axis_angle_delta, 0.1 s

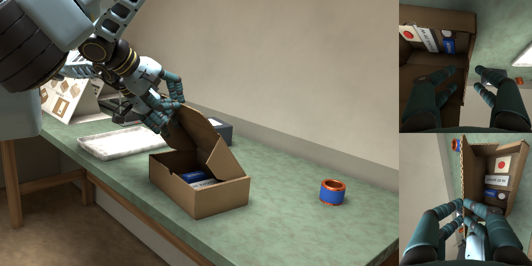R 426 33 240, 78 0 -63, -63 0 -78, 0, tips 19 -10 129, 19 3 130, -19 3 129, -19 -10 131. L 453 121 150, 63 0 -78, -8 100 -6, 32, tips 18 24 131, 19 -24 131, -19 -24 131, -19 24 131. Base. Camera 12 -720 454, 52 79 -32, 84 -53 4

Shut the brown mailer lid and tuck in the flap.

right position: -0.1 0.0 0.0; rotation: -0.56 -0.53 0.64 0.1; thumb: 0.0 1.6 -0.8; index: 0.0 -2.7 -2.0; middle: 0.0 -2.3 -1.6; ring: 0.0 2.9 -1.8
left position: -1.6 2.2 2.2; rotation: 0.38 0.80 -0.46 3.2; gripper: 3.2; thumb: 0.0 0.0 0.0; index: 0.0 -0.1 0.0; middle: 0.0 0.0 0.0; ring: 0.0 0.0 0.0
base: 0.0 0.0 0.0
